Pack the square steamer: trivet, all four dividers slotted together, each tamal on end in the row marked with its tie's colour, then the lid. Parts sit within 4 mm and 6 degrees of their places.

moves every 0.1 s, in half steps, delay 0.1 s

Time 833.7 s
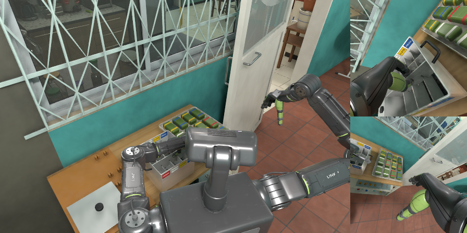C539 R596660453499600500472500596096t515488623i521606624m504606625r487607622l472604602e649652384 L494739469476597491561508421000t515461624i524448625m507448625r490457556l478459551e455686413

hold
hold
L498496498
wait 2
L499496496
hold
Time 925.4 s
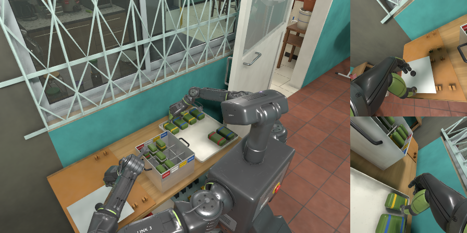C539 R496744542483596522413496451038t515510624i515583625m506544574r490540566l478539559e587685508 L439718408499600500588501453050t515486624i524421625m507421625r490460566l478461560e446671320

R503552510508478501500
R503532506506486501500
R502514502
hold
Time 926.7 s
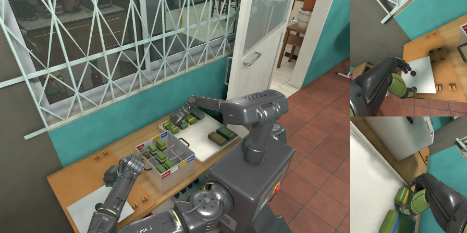C539 R496762545478594525423499436038t515510624i515583625m506543574r490540566l478539559e578695504 L439718408499600500588501453050t515486624i524421625m507421625r490460566l478461560e446671320

R502522498
R502516498502500500500
R500508498
hold
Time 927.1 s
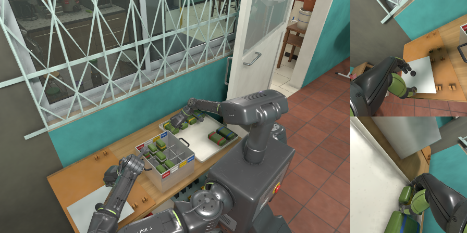C539 R496767545478594525423499436038t515510624i515584625m506543574r490540566l478539559e575698503 L439718408499600500588501453050t515486624i524421625m507421625r490460566l478461560e446671320

hold
Rt500505500i501495500
hold
Ri500495500
Rt500501500i500498500
Rt500506500i500493500m500500498r500500498l501500499
Rt501508499i501491499m500500497r500500497l501500497
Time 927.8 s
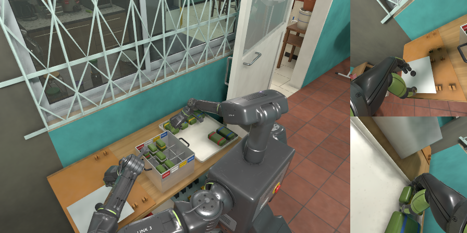C539 R496767545478594525423500436034t515513624i515581626m506543574r490540566l478539559e575698503 L439718408499600500588501453050t515486624i524421625m507421625r490460566l478461560e446671320

Ri501492499m500500497
Rt501510499i501491499m500500497r500500497l501500497
Rt500510499m500500497r500500497
Rm500500497l500500498
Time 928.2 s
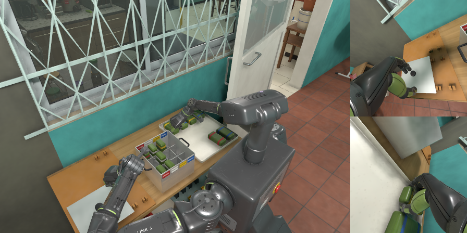C539 R496767545478594525423500436033t516514624i515579625m506544570r490540562l479539556e575698503 L439718408499600500588501453050t515486624i524421625m507421625r490460566l478461560e446671320

Rm500500497r500500497l500500498
hold
Rm500500497r500501497l500501498
hold
R502496498
Rm500501498r499501499l500501499
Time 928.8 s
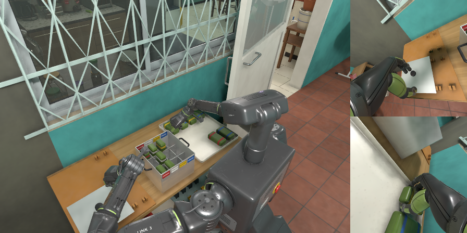C539 R496767545478594525423500436032t515514624i515579625m506544565r490541558l479540553e575698503 L439718408499600500588501453050t515486624i524421625m507421625r490460566l478461560e446671320

hold
R500496498
Rr500501499l500501499
R500492498
R502486500
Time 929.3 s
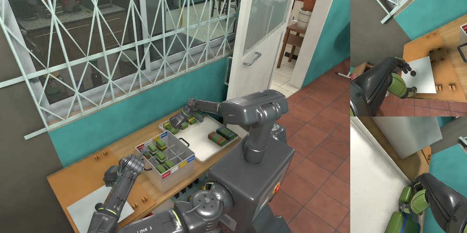C539 R496767545478594525423500436033t515514624i515579625m506545563r490542556l478542551e575698503 L439718408499600500588501453050t515486624i524421625m507421625r490460566l478461560e446671320

R504470499
R502450498
R502430498
R504414497e523452517
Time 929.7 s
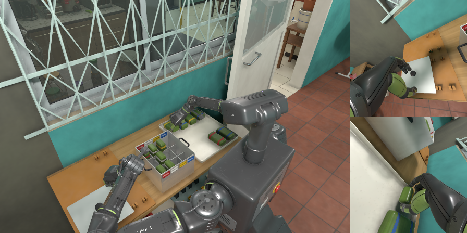C539 R496759545478594525423499436033t515514624i515579625m506545563r490542556l478542551e578695504 L439718408499600500588501453050t515486624i524421625m507421625r490460566l478461560e446671320

R504404497500502500500e523446517
R501402494500508500500e526446514
R500406488498516498500
R501406482498526498500
